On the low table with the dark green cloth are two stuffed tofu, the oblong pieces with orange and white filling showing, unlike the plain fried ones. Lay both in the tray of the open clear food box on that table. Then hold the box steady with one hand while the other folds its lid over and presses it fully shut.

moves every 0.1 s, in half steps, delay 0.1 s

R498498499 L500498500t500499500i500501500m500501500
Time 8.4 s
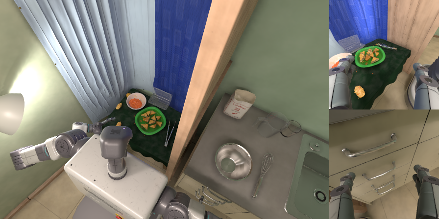C561 R579818262566549557561508421126t500425646i512574647m488574647e596716218 L423841393590540518517505402126t500575645i512426647m488426647e337757318

R489496498503498502500t500506500i500494500m500494500 L508496505505498503500t500494500i500506500m500506500
R475494499510494506500t500512500i500489500m500489500 L523496516513496510500t500488500i500512500m500512500
R458490500519488512500i500489500m500489500 L540492530519494519500t500488500i500512500m500512500
R447488502524484518500t500510499i500490499m500490499 L555490541524492526500t500490500i500511500m500511500
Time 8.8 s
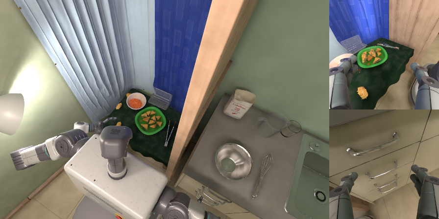C561 R575818262563548561563514423115t500433646i512565647m488565647e596716217 L426840396587543522518512402115t500567646i512435647m488435647e337758318

R441486508527482521500t500507500i500489500m500489500 L565488550528490531500t500493500i500511500m500511500
R440486512526480523500t500506500i500489500m500489500 L569488555528492534500t500495500i500511500m500511500
R449486513522482521500t500505500i500488500m500488500 L564488552523494531500t500495500i500511500m500511500
R459488512517484518500t500506500i500489500m500489500 L554490543516496527500t500494500i500511500m500511500
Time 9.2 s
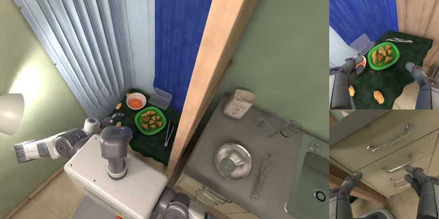C561 R563815264548544576568537436093t500442646i512553647m488553647e595717215 L440839406575556536519534408093t500558646i512448647m488448647e337758327

R467490512514486516500t500507500i500489500m500489500 L544492535514496523500t500493500i500511500m500511500
R469490512512488515500t500508500i500488500m500488500 L541490533512496522500t500492500i500511500m500511500
R472492511511488516500t500509500i500488500m500488500 L538490533510498522500t500491500i500512500m500512500e527464608
R474492512509488515500t500509500i500488500m500488500 L534492533507498523500t500491500i500512500m500512500e529480582
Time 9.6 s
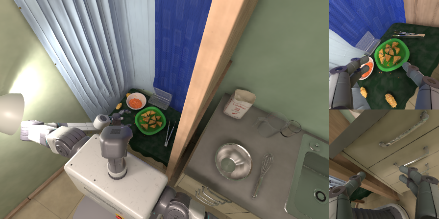C561 R556813267536541584568550447072t500450646i512540647m488540647e595717215 L449838414564563543515545412072t500550646i512460647m488460647e339752351

R474492512509488515500t500509500i500488500m500488500 L534496528507498523500t500491500i500512500m500512500e532504555
R471490513510488518500t500509500i500489500m500489500 L539496531509498524500t500491500i500513500m500513500e538524540
R464488520511484524500t500511500i500494500m500494500 L558490543507500530500t500489500i500513500m500513500e556544539
R458486526513480529500t500512500i500495500m500495500 L572488554506502536500t500488500i500511500m500511500
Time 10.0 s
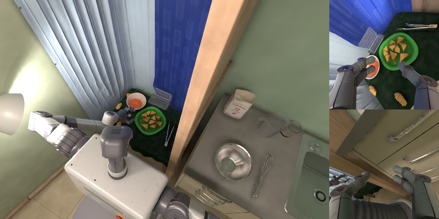C561 R550812270523538589565562457048t500461646i512526647m488526647e595717216 L457837422552571548508552415047t500539646i512475647m488475647e346751364

R456488529512478531500t500512500 L574490555502504539500t500488500i500506500m500506500
R456488529510478532500t500505499i500494499m500494499 L571488556500504538500t500487499i500504499m500504499
R459486529507478530500i500499500m500499500 L568488554498504534500t500492499
R464488527505480526500t500502499i500499499m500499499 L559490546496504528500t500491497i500508497m500508497
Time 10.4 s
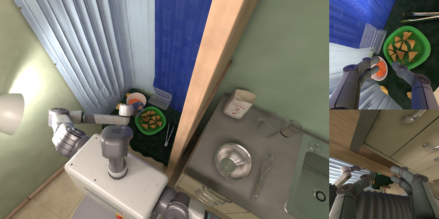C561 R541810276501534594555579471032t500472645i512522647m488522647e596716218 L472836434533582548491553416024t500524646i512483647m488483647e363761375

R470490521503484521500t500510498i500495499m500495499 L546490536496504521500t500497500i500501500m500501500
R480492513502490515500t500503500i500501500m500501500 L530492523498502515500t500497500i500502500m500502500
Rt500502500i500499500m500499500 L515492514t500490497i500506498m500506498
Rt500498502i500504501m500504501 Lt500498501i500497501m500497501
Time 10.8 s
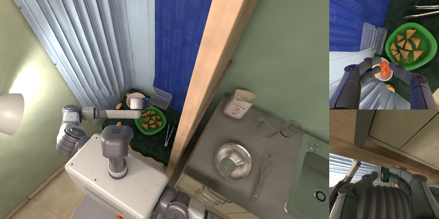C561 R535808280487531594546586478025t500477644i512520646m488520646e597714220 L481835440522586545482549415016t500519645i512486646m488486646e378765382

Rt500499501 L496498500500500500500t500500501
Li500495502m500495502
Ri500501500m500501500 L498498499
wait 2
R497496501
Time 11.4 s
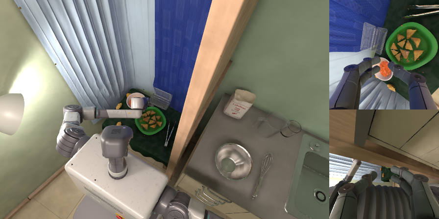C561 R535808280487531594546586478030t500476646i512523647m488523647e597714221 L481835441522587545482549415016t500517645i512484647m488484647e379766382

L497496501
R497496501
hold
hold
hold
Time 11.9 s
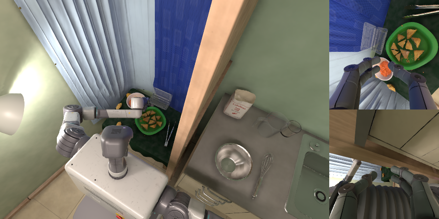C561 R535808281487531594546586478030t500476646i512523647m488523647e598714221 L480834441522587545482549415016t500517645i512484647m488484647e379766382

R497504498 L498506496e503514495
R497518498499500502500e502520504 L498522496e505544484
R498534499e506536509 L498540496497500501500e506576475
R500546500e507550511 L498552499e509590475
R500552500e505558510 L497558501e509592475
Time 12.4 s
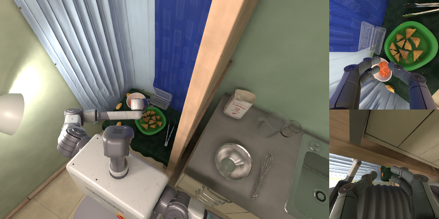C561 R535812280487532594545586477030t500476646i512523647m488523647e598718221 L480839440522587544482548414016t500517645i512484647m488484647e380773379

R498548499500500500500e507554511 L498550499e508582479
R497542498e509550515 L498542499e507574485
R497538498e512548519 L498536499e506570490
R498540499e512550519 L498540499e507572488
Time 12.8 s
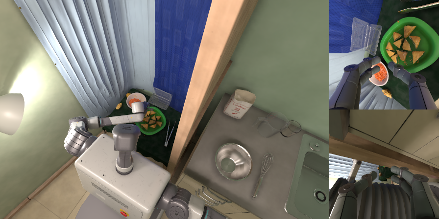C561 R535823280487532594545586477030t500476646i512523647m488523647e599730223 L480851440521587544482548414016t500517645i512484647m488484647e381791375

R499536502e512548522 L500536500e507570488
R498540499e512552519 L500538500e510574487
R498538499e512552522 L499534502e511576486
R499532502e515550526 L499526502e513578482
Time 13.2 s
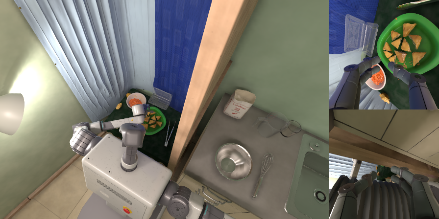C561 R535832280487532594545586477030t500476646i512523647m488523647e601740227 L480860440522587544482548414016t500517645i512484647m488484647e382805372

R497520501501500498500e517542529 L500512500503500499500e516574482
L500500500e515552479
R498498499503500499500 Le513520487
L499490502
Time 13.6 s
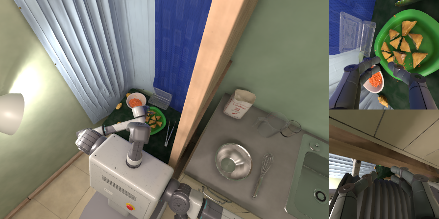C561 R535837281487532594545586477030t500476646i512523647m488523647e605749232 L480864441522587544482548414016t500517645i512484647m488484647e384820368

hold
hold
L501510517496502502500
L505518538494506506500
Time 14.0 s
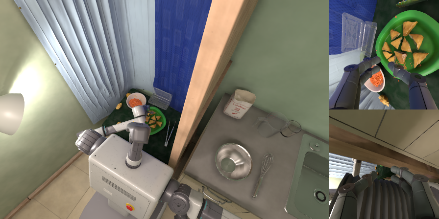C561 R535836280487531594545586478030t500476646i512523647m488523647e604748231 L480863441522587545482549415016t500517645i512484647m488484647e385820367

L507528561492510509500
L511536577489514510500
L512540590487516513500
L514540591487516513500
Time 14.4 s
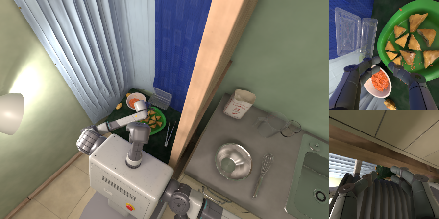C561 R535837281487531594545586478030t500476646i512523647m488523647e604748231 L482869452519590539473543414016t500517645i512484647m488484647e392818375

L513536588487516513500
L511534577489514510500
L507522556491510506500
L503514537495506504500
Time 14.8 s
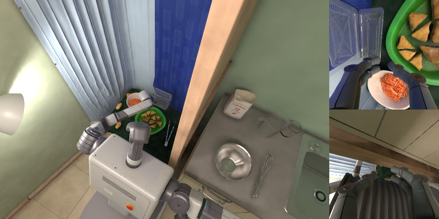C561 R535837281487531594545586478030t500476646i512523647m488523647e604749231 L485877470514595528460532414016t500517645i512484647m488484647e407814387

L501504517
L498502503
L498498499500500500500
hold
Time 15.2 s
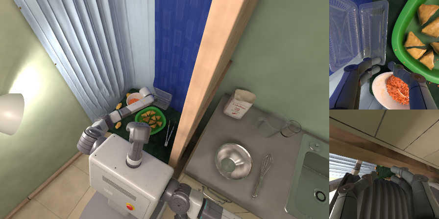C561 R535837281487531594545586478030t500476646i512523647m488523647e604749231 L486879475513596526457529414016t500517645i512484647m488484647e412812391

L500502500
L503518507
L506538513499500502500
L507548516
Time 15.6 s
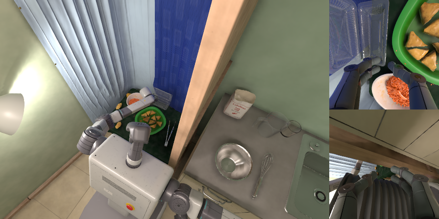C561 R535837281487531594545586478030t500476646i512523647m488523647e604749231 L486882476513596525457528414016t500517645i512484647m488484647e413812391

L508548514
R498496499 L504544512
L505538510500500500500
L503534511
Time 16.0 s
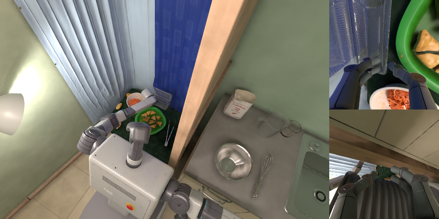C561 R535837281487531594545586478030t500476646i512523647m488523647e604749231 L488891479512596525457528414016t500517645i512484647m488484647e421811392

L505526510
hold
hold
L498496499
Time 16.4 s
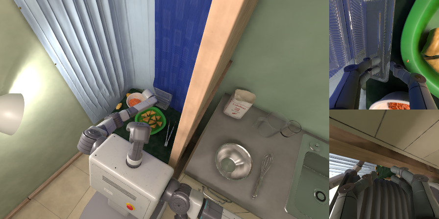C561 R535836281487531594545586478030t500476646i512523647m488523647e604748231 L489897481512596525457527414016t500517645i512484647m488484647e428809392

L498498499
hold
Lt500497500i500503500m500503500
Lt500495500i500505500m500505500
Li500505500m500505500
Lt500495500i500506500m500506500
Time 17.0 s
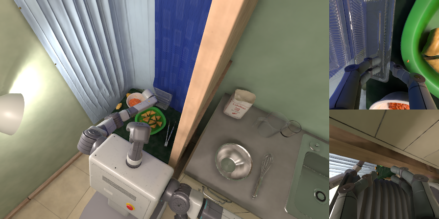C561 R535836281487531594545586478030t500476646i512523647m488523647e604748231 L489897481512596525457527414012t500515645i512486647m488486647e428809392

Lt500495500i500506500m500506500
Lt500495500i500506500m500506500
L497496498t500499500i500501500m500503500
L496486495509500496500t500496498i500504498m500504498
